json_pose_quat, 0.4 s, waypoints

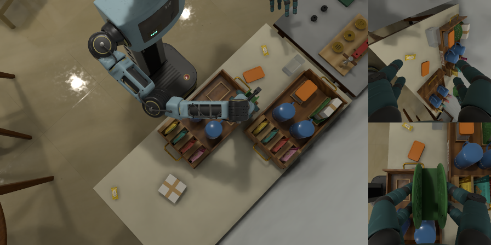R 570 35 1000, 0 45 -89, 100 1 0, 44, tips 19 -30 131, 19 30 131, -19 29 131, -19 -29 131. L 399 461 994, 63 -32 -71, 67 -25 70, 94, tips 19 55 131, 19 -55 131, -19 -55 131, -19 55 131. Base. Camera 568 -303 2021, -11 10 -99, 70 71 -1
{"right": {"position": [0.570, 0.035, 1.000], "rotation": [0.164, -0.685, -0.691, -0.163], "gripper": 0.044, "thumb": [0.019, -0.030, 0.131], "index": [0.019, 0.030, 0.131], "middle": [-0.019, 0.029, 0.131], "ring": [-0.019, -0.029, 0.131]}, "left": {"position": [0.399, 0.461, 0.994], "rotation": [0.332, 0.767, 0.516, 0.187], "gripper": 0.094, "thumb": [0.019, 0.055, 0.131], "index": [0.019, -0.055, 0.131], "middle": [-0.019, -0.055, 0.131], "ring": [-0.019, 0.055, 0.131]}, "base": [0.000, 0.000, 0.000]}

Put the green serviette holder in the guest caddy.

{"right": {"position": [0.572, 0.039, 0.892], "rotation": [0.163, -0.687, -0.688, -0.166], "gripper": 0.029, "thumb": [0.019, -0.022, 0.129], "index": [0.019, 0.017, 0.128], "middle": [-0.019, 0.018, 0.129], "ring": [-0.019, -0.019, 0.128]}, "left": {"thumb": [0.019, 0.056, 0.131], "middle": [-0.019, -0.056, 0.131]}}
